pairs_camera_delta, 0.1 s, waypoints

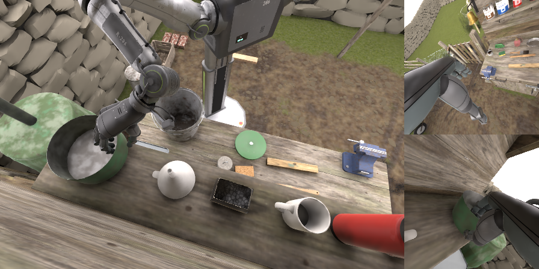R -245 34 546, -26 54 80, -86 24 -44, 32, tips 18 30 148, 25 81 149, 5 79 149, -14 76 144, -32 82 130. L 746 -539 627, 1 39 92, -48 -80 35, 114, tips 18 13 147, 25 -124 148, 5 -124 149, -15 -125 145, -33 -123 122. Camera 1109, -1 -39 -92

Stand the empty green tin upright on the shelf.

R: position x=+0 y=-17 z=-39 rotation rx=+0.2 ry=-0.4 rz=+0.1 grip=+19 thumb thumb_x=+0 thumb_y=-10 thumb_z=+0 index index_x=+0 index_y=+10 index_z=+0 middle middle_x=+0 middle_y=+11 middle_z=+0 ring ring_x=+0 ring_y=+14 ring_z=+1 little little_x=-1 little_y=+12 little_z=+0 | L: position x=+0 y=+0 z=+0 rotation rx=-0.1 ry=+0.0 rz=+0.0
